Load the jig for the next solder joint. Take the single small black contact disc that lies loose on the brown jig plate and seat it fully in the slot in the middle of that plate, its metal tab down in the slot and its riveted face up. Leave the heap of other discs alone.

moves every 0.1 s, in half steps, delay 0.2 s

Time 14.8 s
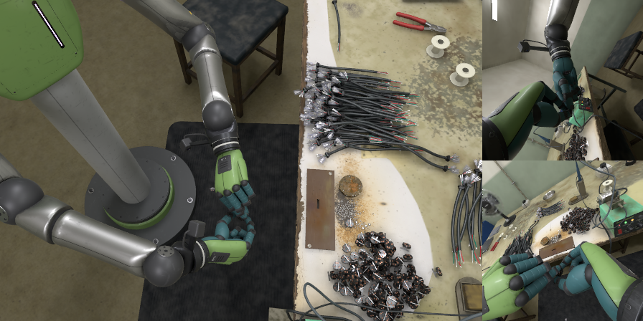C564 R486712318521551583586530459009t515530624i516563626m506544572r490540564l478539558e376681321 L487710323544570444519554582000t516459625i516446626m506456566r490458559l479459553e457708450

Rm500500498r500501498l500501498
Lt501495498i501504498
Lt500498499i500502499
Lt500501500i500499500
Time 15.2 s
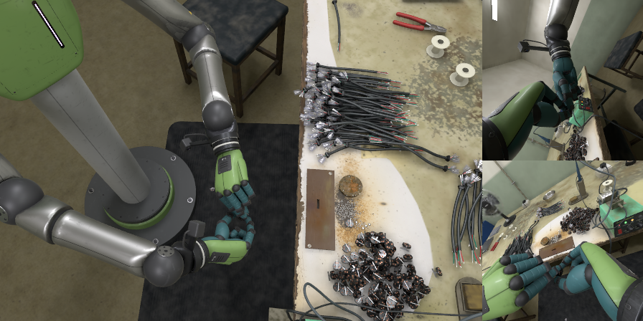C564 R486712318521551583586530459009t515530625i516564626m506544569r490540562l479540556e376681321 L487710323544570444519554582000t516459625i516446626m506456566r490458559l479459553e457708450

Lt500501500i500499500
Lt501502500i500498500
Lt500503500i499497500
Lt500507500i499494500m500500501r500500501l500500501
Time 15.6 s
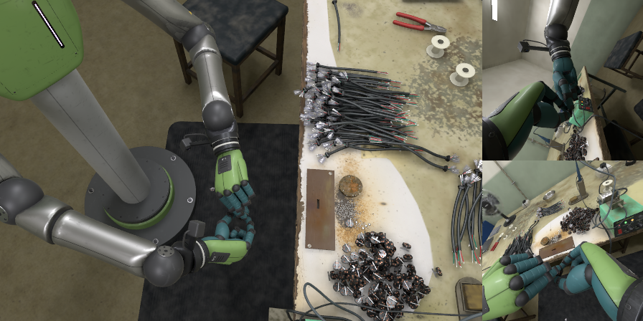C564 R486712318521551583586530459009t515530625i516563626m506544569r490541561l479540555e376681321 L487710323544570444519554582000t515461625i516445626m506456566r490458559l479459553e457708450

Lt500512500i499491500m500500502r500500503l500502503
Lt500509500m500500502r500500504l500501504
Lt500504500m500500502l500501504
Lm500500502r500500502l501501502
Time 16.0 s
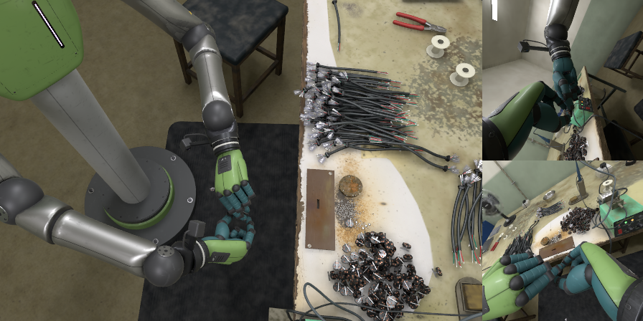C564 R486712319521551583586530460009t515530625i516563626m506544569r490541561l479540555e376681321 L487710323544570444519554582008t515470625i515438625m507456568r490458561l478460555e457708450

Lm500500502r500500502l500500502
Lm500500502l501500501
Lm500500502r500500502l500500501
Lm500500502r500501501
L500498500m500500502
L498496502m500500502r500501501
hold
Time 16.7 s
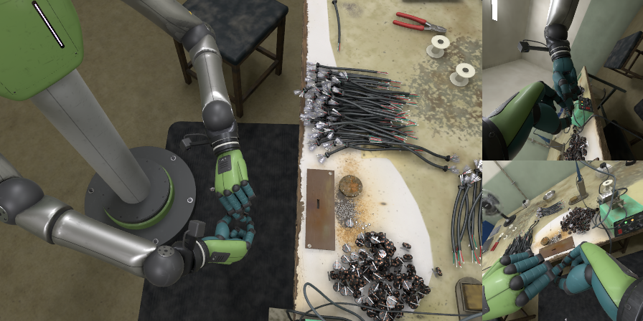C564 R486712319521551583586530460009t515530625i516563626m506544569r490541561l479540555e376681321 L487710323543570444519554582011t515471625i515435625m507456571r490459565l479461559e457708450

L501496504m500500502
L501490506
L499486508
L500482510
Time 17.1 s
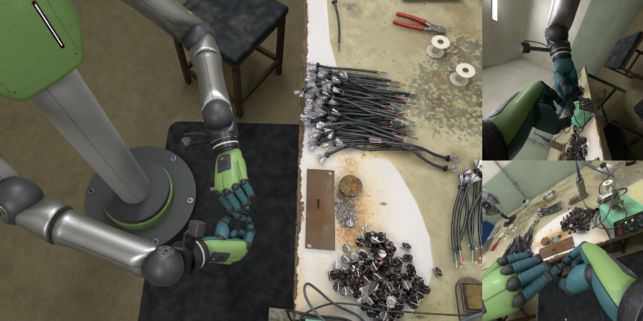C564 R486712318521551583586530460009t515530625i516563626m506544569r490541561l479540555e376681321 L487709323544570444519554582011t515471625i515435625m507456574r490460566l478461559e457708450

L500482512
L500478514
L500476514
L500478514
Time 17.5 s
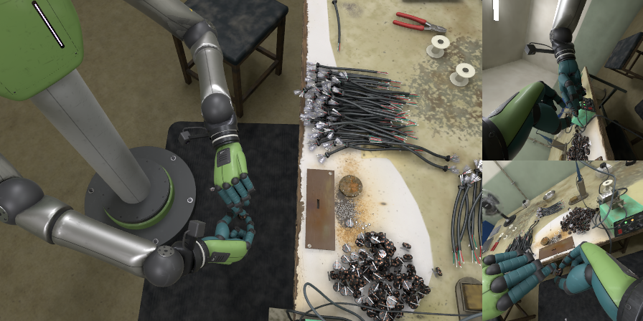C564 R486712318521551583586530460009t515530625i516563626m506544569r490541561l479540555e376681321 L487705325544570444519554582011t515471625i515435625m507456574r490460566l478461559e459707452

L500482512
L499490506
L500496502
hold
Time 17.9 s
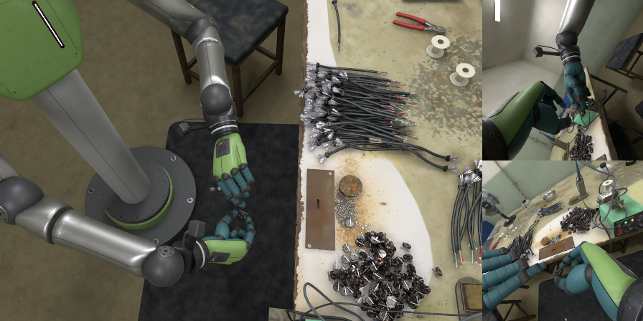C564 R486712318521551583586530459009t515530625i516563626m506544569r490541561l479540555e376681321 L487701328544570444519554582011t515471625i515435625m507456574r490460566l478461559e460706454

hold
hold
Le526478510
Le547456519
L502498500e556444522
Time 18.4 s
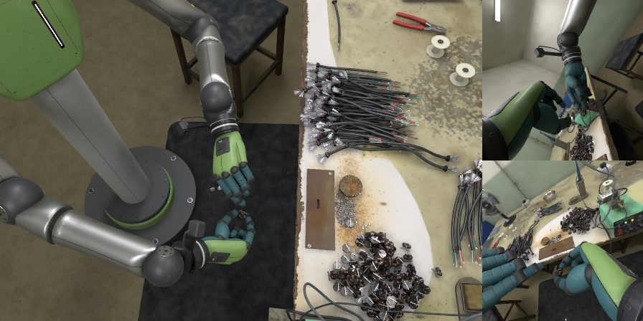C564 R486712318521551583586530459009t515530625i516563626m506544569r490541561l479540555e376681321 L487700329543570444519554582011t515471625i515435625m507456574r490460566l478461559e460706454

Le551444519
Le546444513
Le542444510
R500498500 L500500502500500500500t500501500i500499500e535450507
